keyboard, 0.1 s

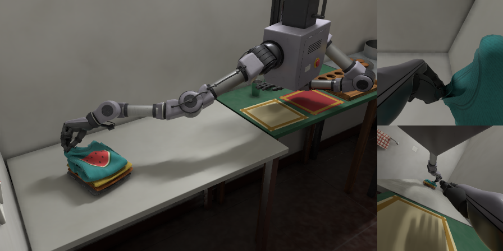R 412 841 1621, -47 80 -38, -76 -59 -29, 29, tips 55 104 74, 30 143 97, 5 154 102, -20 144 98, -44 122 85. L -484 773 1112, -42 65 -64, 88 10 -46, 0, tips 14 -40 124, 21 -52 126, 5 -42 122, -12 -43 56, -28 -40 51. Base. Camera 1703, -1 52 85, 100 2 0

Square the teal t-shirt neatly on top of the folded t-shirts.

R> x1 L> a2 f3 e1
